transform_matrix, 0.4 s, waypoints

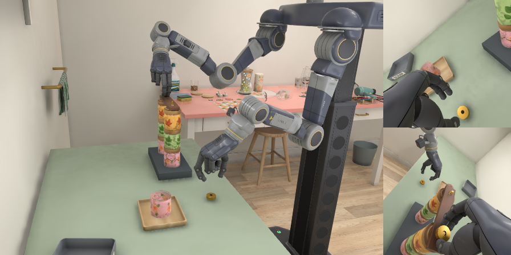R 580 -65 1074, 1 0 -100, 15 99 0, 22, tips 16 28 124, 24 66 125, 7 65 125, -10 43 56, -22 42 51. L 506 266 885, -2 -4 -100, -100 2 2, 40, tips 15 -19 124, 24 -74 126, 6 -74 125, -10 -41 66, -21 -39 59. Base. Camera 838 1118 1344, -28 -91 -32, -96 28 3
right matrix: -0.989 0.145 0.009 0.580 0.145 0.989 0.002 -0.065 -0.009 0.003 -1.000 1.074; gripper: 0.022; thumb: 0.016 0.028 0.124; index: 0.024 0.066 0.125; middle: 0.007 0.065 0.125; ring: -0.010 0.043 0.056; little: -0.022 0.042 0.051
left matrix: -0.018 -1.000 -0.023 0.506 -0.999 0.019 -0.035 0.266 0.036 0.023 -0.999 0.885; gripper: 0.040; thumb: 0.015 -0.019 0.124; index: 0.024 -0.074 0.126; middle: 0.006 -0.074 0.125; ring: -0.010 -0.041 0.066; little: -0.021 -0.039 0.059
base: 0.000 0.000 0.000

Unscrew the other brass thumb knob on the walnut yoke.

right matrix: -0.992 0.128 0.001 0.580 0.128 0.992 0.005 -0.065 -0.001 0.005 -1.000 1.074; gripper: 0.025; thumb: 0.016 0.026 0.124; index: 0.024 0.068 0.125; middle: 0.007 0.067 0.125; little: -0.021 0.041 0.051
left matrix: -0.018 -1.000 -0.024 0.506 -0.999 0.019 -0.035 0.266 0.036 0.023 -0.999 0.885; ring: -0.010 -0.041 0.065; little: -0.022 -0.040 0.059
